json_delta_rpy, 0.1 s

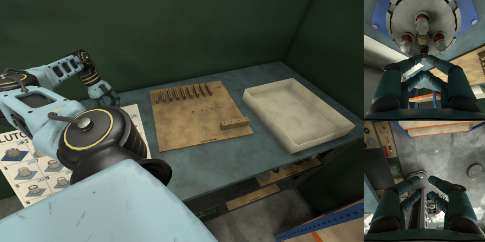R 434 -259 273, 0 0 -100, -30 -96 0, 15, tips 19 -16 131, 19 15 131, -19 16 131, -19 -16 131. L 115 666 121, 19 -34 -92, 88 48 0, 6, tips 19 10 129, 19 -12 130, -19 -4 131, -19 6 130. Base. Head 58 49. Camera 93 67 642, 34 56 -75, 85 -52 0

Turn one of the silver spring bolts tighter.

{"left": {"position": {"x": -0.1, "y": -0.5, "z": -0.1}, "rotation": {"roll": 0.0, "pitch": -0.1, "yaw": -1.0}, "grip": 0.00}}
